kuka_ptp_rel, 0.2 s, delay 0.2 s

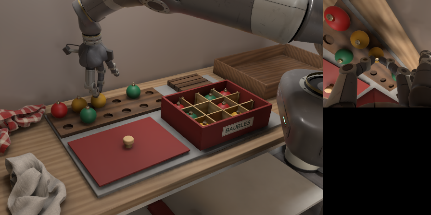R joints -2 75 -53 62 32 75 24, 711 -296 91, 0 -8 -100, -3 -100 8, 8, tips 0 -17 176, 30 117 163, 0 14 178, -30 116 165. Torso joints 816. Base. Camera 308 712 628, 15 -86 -49, -98 -19 3

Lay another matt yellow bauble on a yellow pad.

PTP_REL {A1 0.00, A2 -0.11, A3 -0.04, A4 0.01, A5 -0.09, A6 0.09, A7 -0.03}
GRIP(0.0)
SET_index({index_x 0.0, index_y 0.3, index_z 0.2})
